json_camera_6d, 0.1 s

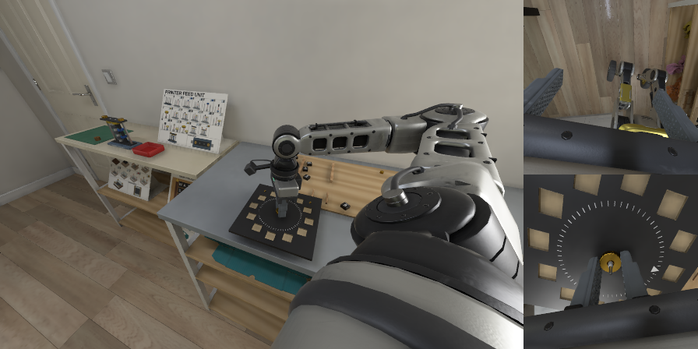R 55 99 506, 0 82 57, -13 -56 82, 25. L -425 139 -11, 0 83 56, 66 -43 62, 110. Base. Head -49 34. Camera 425, 0 -83 -57
{"right": {"position": [0.055, 0.099, 0.506], "rotation": [-0.992, 0.070, -0.104, -0.126, -0.561, 0.818], "gripper": 0.025}, "left": {"position": [-0.425, 0.139, -0.011], "rotation": [-0.753, -0.372, 0.543, 0.658, -0.425, 0.621], "gripper": 0.110}, "base": [0.000, 0.000, 0.000], "head": [-0.851, 0.601]}

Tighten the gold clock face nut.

{"right": {"position": [0.055, 0.100, 0.506], "rotation": [-0.992, 0.069, -0.103, -0.124, -0.561, 0.818], "gripper": 0.000}, "left": {"position": [-0.425, 0.139, -0.011], "rotation": [-0.753, -0.372, 0.543, 0.658, -0.425, 0.621], "gripper": 0.110}, "base": [0.000, 0.000, 0.000], "head": [-0.851, 0.601]}
